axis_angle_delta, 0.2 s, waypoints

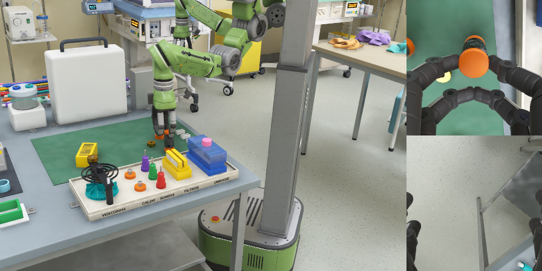R 443 -194 117, 0 0 -100, 1 100 0, 126, tips 18 -74 147, 18 74 147, -18 74 147, -18 -74 147. L 214 537 71, 0 0 -100, -62 78 0, 24, tips 19 19 146, 18 -21 146, -18 -5 139, -18 5 139. Base. Camera -294 1670 650, 28 -86 -43, -94 -33 3

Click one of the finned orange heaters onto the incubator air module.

right position: 0.0 0.0 0.0; rotation: 0.92 -0.40 -0.01 0.1
left position: 0.0 0.0 0.4; rotation: 0.43 0.77 0.47 0.1; gripper: 0.9; thumb: 0.0 -3.8 -2.3; index: 0.0 5.2 -3.7; middle: 0.0 3.3 -2.4; ring: 0.0 -3.3 -2.4
base: 0.0 0.0 0.0
